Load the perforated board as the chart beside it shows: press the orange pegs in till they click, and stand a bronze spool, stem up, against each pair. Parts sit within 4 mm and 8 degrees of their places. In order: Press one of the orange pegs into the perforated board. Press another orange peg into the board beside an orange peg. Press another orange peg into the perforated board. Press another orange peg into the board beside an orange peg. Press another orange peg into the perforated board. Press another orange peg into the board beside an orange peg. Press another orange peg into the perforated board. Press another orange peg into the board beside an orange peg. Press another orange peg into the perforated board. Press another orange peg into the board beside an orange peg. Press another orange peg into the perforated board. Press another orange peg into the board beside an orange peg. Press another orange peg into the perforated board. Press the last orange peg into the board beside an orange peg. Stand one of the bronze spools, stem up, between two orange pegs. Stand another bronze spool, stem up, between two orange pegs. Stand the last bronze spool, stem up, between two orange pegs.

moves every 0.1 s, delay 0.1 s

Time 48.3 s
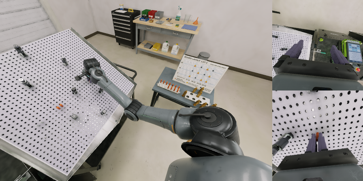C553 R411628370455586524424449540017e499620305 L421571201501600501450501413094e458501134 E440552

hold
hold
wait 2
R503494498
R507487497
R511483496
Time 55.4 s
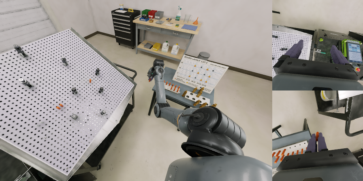C553 R526659408480596518417474549010e542641315 L421571201501600500450501413094e458501134 E440552

R443470489504500506500
R444471487504500506500
R445471484504500506500
R446472481504500506500
R445472480503500506500
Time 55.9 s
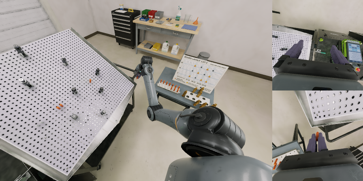C553 R498644400471592525420462547010e531640310 L421571201501600501450501413094e458501134 E440552

R446473478502499506500
R447472477502499506500
R447474474501499506500
R447474473500499505500
R448475471500498505500
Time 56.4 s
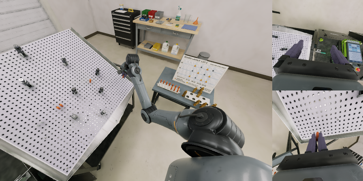C553 R468629386461588527424453544010e521637308 L421571201501600500450501413094e458501134 E440552

R449476471500498504500
R449476469500498503500
R449476469500498503500
R449478470499498503500
R450480472
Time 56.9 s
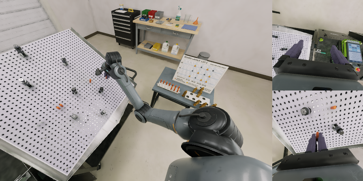C553 R440616369455586525425449542010e510630307 L421571201501600501450501413094e458501134 E440552

R452485478500499500500
R457493486500498500500
R463503494
R468513500
R476520504
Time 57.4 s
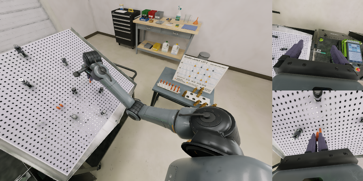C553 R417615362455586523424449541010e500621306 L421571201501600501450501413094e458501134 E440552

R484523506
R490519506
R494513504501500500500
hold
R500502501
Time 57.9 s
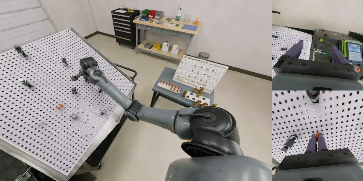C553 R411623364455586524424449540010e499621304 L421571201501600501450501413094e458501134 E440552

hold
hold
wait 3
R498504501
R496508503
R495510503
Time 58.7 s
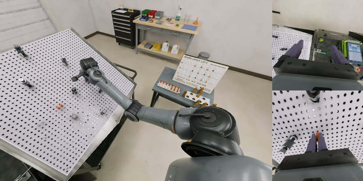C553 R410625365455586524424449540010e499621304 L421571201501600501450501413094e458501134 E440552

R495509502
R495509502
R495510503
R497506502
R500501500
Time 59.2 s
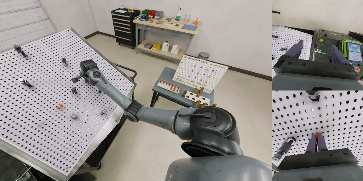C553 R409628366455586524424449540010e498620304 L421571201501600501450501413094e458501134 E440552

R500500500
hold
R500500500
hold
R500500500500500500514
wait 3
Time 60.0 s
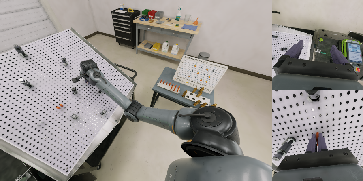C553 R409628366455586524424449540010e499620304 L421571201501600501450501413094e458501134 E440552

hold
hold
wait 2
R503493498
R507487496
R511483496
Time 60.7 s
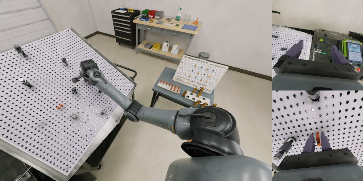C553 R410625365455586524424449540024e499621304 L421571201501600501450501413094e458501134 E440552

R516482498
R522487506499501500500
R529495515498501499500
R538503525497501498500
R545509533498502497500
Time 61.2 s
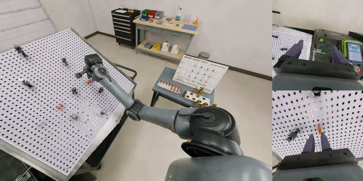C553 R425620371456587523424450543024e503623307 L421571201501600501450501413094e458501134 E440552

R548515537498502497500
R549518538498502497500
R550520537499502496500
R551521536499502495500
R552521534499502495500
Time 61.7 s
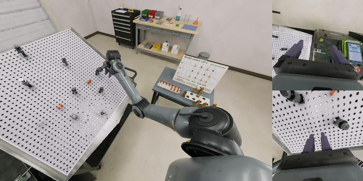C553 R449628389462590522423456546024e513627314 L421571201501600501450501413094e458501134 E440552

R553521532499502495500
R554521529499502495500
R555522528499501495500
R556522526499501495500
R557522523499501495500
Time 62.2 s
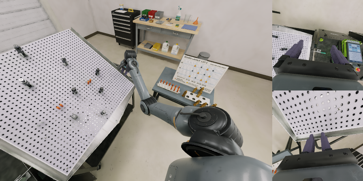C553 R479640406471593520421464549024e525630320 L421571201501600501450501413094e458501134 E440552

R558522521499500495500
R559522518498500495500
R560521515498500495500
R560521513498500495500
R561522510498500494500
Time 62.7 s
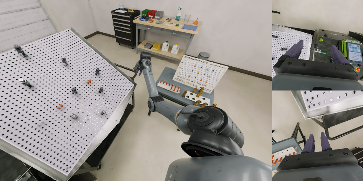C553 R515654418480597517418474551024e538632324 L421571201501600501450501413094e458501134 E440552

R562521507498500494500
R562521503497499495500
R562521500497499495500
R562520497497499495500
R562520494497499496500
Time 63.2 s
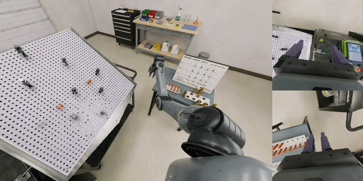C553 R546664419489599512415484550024e552634325 L421571201501600501450501413094e458501134 E440552

R561520491496499496500
R561520488496500495500
R559518485496500495500
R555517483496499496500
R547514483496499497500
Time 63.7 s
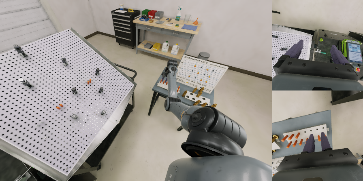C553 R579675413496600505414494550024e566636322 L421571201501600501450501413094e458501134 E440552

R538512484497500497500
R528510487498500498500
R519509490498500499500
R510508495
R503507499
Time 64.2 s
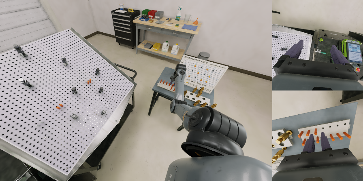C553 R596681406499600500413499550024e572637320 L421571201501600501450501413094e458501134 E440552

R500505500
hold
hold
R500500500
hold
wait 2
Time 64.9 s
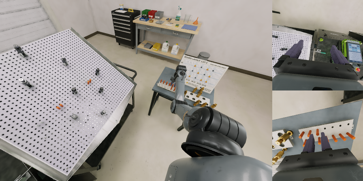C553 R597683406499600500413500550024e572638320 L421571201501600501450501413094e458501134 E440552

R500508500
R500517500
R500520499
R500518500500500499476
R500512500
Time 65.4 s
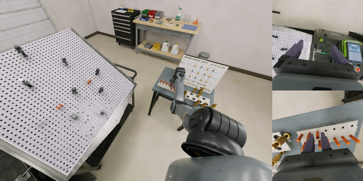C553 R597691406500600500413500550024e572638319 L421571201501600501450501413094e458501134 E440552

R500506500
hold
hold
hold
R500500500
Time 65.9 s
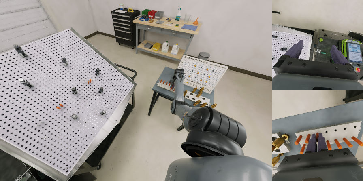C553 R597692406500600500413500550010e572638319 L421571201501600501450501413094e458501134 E440552

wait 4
R500494500
R499488500
R495488501
R488491500500500501500
R476492499502500501500
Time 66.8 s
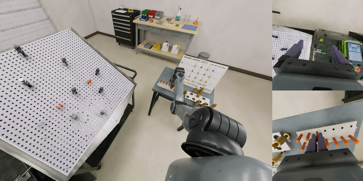C553 R594687406500600500413500550010e571639319 L421571201501600501450501413094e458501134 E440552

R464492498503500500500
R451490498503500500500
R444485498504500501500
R441481496506500502500
R440478493506500503500
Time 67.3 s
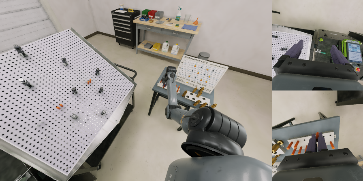C553 R564679404498599510413494549010e561644312 L421571201501600501450501413094e458501134 E440552

R440476491506500504500
R442475490506501504500
R443474487506501504500
R443473484506500505500
R444472482506500506500
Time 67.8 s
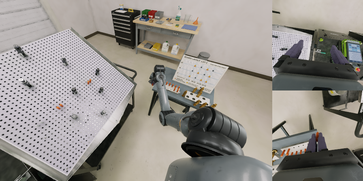C553 R535666398492597521415482549010e551648304 L421571201501600500450501413094e458501134 E440552

R445472480506500507500
R446472477505500508500
R446473475505500508500
R447473473504499508500
R448474471503499508500e484501489
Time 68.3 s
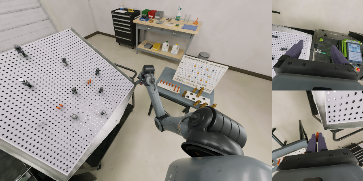C553 R502648382477592531419464546010e544650298 L421571201501600501450501413094e458501134 E440552

R448475469502500509500
R448477467502499509500
R448479466501499509500
R448481465500498508500
R448484464499498507500
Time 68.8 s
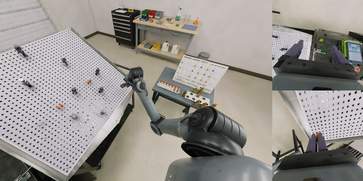C553 R477638365464587533424452544010e537650293 L421571201501600501450501413094e458501134 E440552

R448487463498498507500
R447491462497498506500
R446494462497497505500
R447497463498497503500
R449499464498497502500
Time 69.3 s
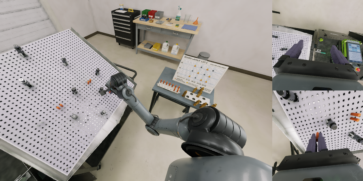C553 R447633344455585527427447543010e528647293 L421571201501600500450501413094e458501134 E440552

R454502468498497500500
R459504472
R466504478500498499500
R474505484
R482507491500499500500
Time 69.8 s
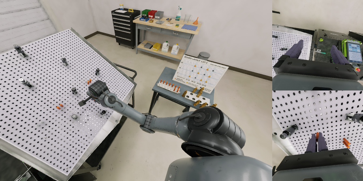C553 R427635330455586525425448541010e520642294 L421571201501600501450501413094e458501134 E440552

R489509497
R493509501
R495509502
R497506502
hold
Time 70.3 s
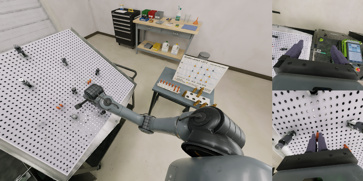C553 R422639330454586524425448541010e518642293 L421571201501600501450501413094e458501134 E440552

hold
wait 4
R498504501
R496508502
R495510503
R495509503
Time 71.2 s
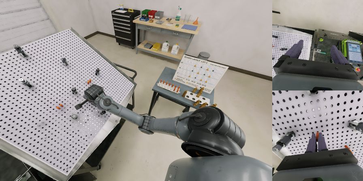C553 R421641330454586524425448541010e518642292 L421571201501600501450501413094e458501134 E440552

R495509502
R495509503
R497506502
R500501500
R500500500
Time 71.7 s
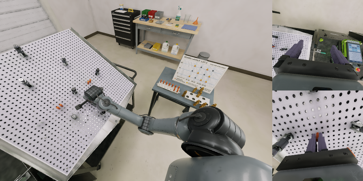C553 R420644331454586524425448541010e518643291 L421571201501600501450501413094e458501134 E440552

hold
R500500500
hold
R500500500500500500514
hold
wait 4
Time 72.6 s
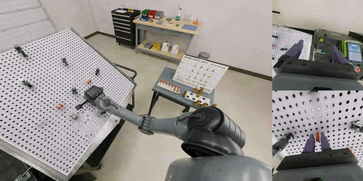C553 R420644331454586524425448541024e518643291 L421571201501600501450501413094e458501134 E440552

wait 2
R503494498
R507486496
R512478496
R517472498
R522470508500500501500
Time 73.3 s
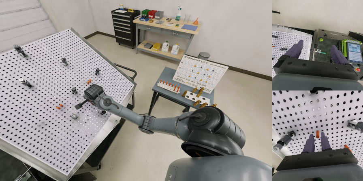C553 R424636330454586525425448541024e519642294 L421571201501600501450501413094e458501134 E440552

R526472520501501502500
R532478533501502502500
R536484543502503501500e504501505
R537493549502503499500e505500507
R537500551502503496500e506498511
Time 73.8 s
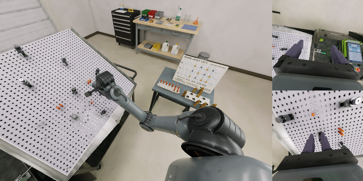C553 R441624346453584528428445542024e521642297 L421571201501600501450501413094e458501134 E440552

R539506552502502495500e508498513
R539510550501502494500e510498515
R541514548501503493500e510498515
R541516547500502492500e511497516
R543519544499502492500e512497516
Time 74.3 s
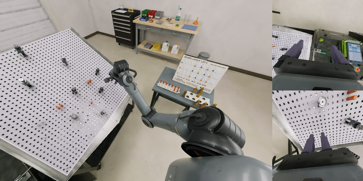C553 R462629374463588531424452544024e526641305 L421571201501600501450501413094e458501134 E440552

R545519543499502492500
R546521540498501492500
R547522538497501492500
R549522535497501492500
R551522532496500492500
